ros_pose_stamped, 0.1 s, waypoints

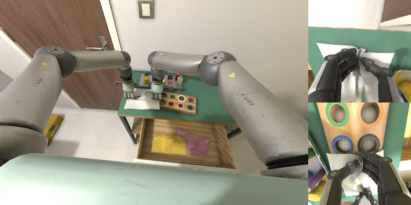R 605 28 847, -1 0 -100, -100 10 1, 4, tips 0 -9 143, 23 9 145, 0 13 146, -23 10 145. L 620 215 818, -2 0 -100, 100 -4 -2, 5, tips 0 11 143, 23 -16 146, 0 -12 146, -23 -11 146. Base. Head 5 56. Camera 126 8 1491, 55 5 -83, 9 -100 0
right_pose: {position: {x: 0.6046, y: 0.0279, z: 0.8472}, orientation: {x: 0.671, y: -0.741, z: -0.002, w: 0.006}}
right_gripper: {position: 0.0035}
right_thumb: {thumb_x: 0.0000, thumb_y: -0.0085, thumb_z: 0.1425}
right_index: {index_x: 0.0230, index_y: 0.0093, index_z: 0.1452}
right_middle: {middle_x: 0.0000, middle_y: 0.0127, middle_z: 0.1455}
right_ring: {ring_x: -0.0230, ring_y: 0.0099, ring_z: 0.1451}
left_pose: {position: {x: 0.6203, y: 0.2154, z: 0.8180}, orientation: {x: -0.720, y: -0.694, z: 0.009, w: 0.006}}
left_gripper: {position: 0.0047}
left_thumb: {thumb_x: 0.0000, thumb_y: 0.0108, thumb_z: 0.1427}
left_index: {index_x: 0.0230, index_y: -0.0156, index_z: 0.1463}
left_middle: {middle_x: 0.0000, middle_y: -0.0117, middle_z: 0.1458}
left_ring: {ring_x: -0.0230, ring_y: -0.0115, ring_z: 0.1457}
base: {forward: 0.0000, left: 0.0000, turn_left: 0.000}
head: {pan: 0.088, tilt: 0.977}

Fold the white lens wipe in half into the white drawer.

right_pose: {position: {x: 0.6052, y: 0.0279, z: 0.8465}, orientation: {x: 0.672, y: -0.741, z: -0.003, w: 0.006}}
right_gripper: {position: 0.0009}
right_thumb: {thumb_x: 0.0000, thumb_y: -0.0063, thumb_z: 0.1418}
right_index: {index_x: 0.0230, index_y: 0.0083, index_z: 0.1455}
right_middle: {middle_x: 0.0000, middle_y: 0.0106, middle_z: 0.1448}
right_ring: {ring_x: -0.0230, ring_y: 0.0085, ring_z: 0.1455}
left_pose: {position: {x: 0.6212, y: 0.2155, z: 0.8162}, orientation: {x: -0.722, y: -0.692, z: 0.010, w: 0.007}}
left_gripper: {position: 0.0000}
left_thumb: {thumb_x: 0.0000, thumb_y: 0.0064, thumb_z: 0.1420}
left_index: {index_x: 0.0230, index_y: -0.0093, index_z: 0.1451}
left_middle: {middle_x: 0.0000, middle_y: -0.0096, middle_z: 0.1448}
left_ring: {ring_x: -0.0230, ring_y: -0.0094, ring_z: 0.1457}
base: {forward: 0.0000, left: -0.0009, turn_left: 0.000}
head: {pan: 0.079, tilt: 0.975}
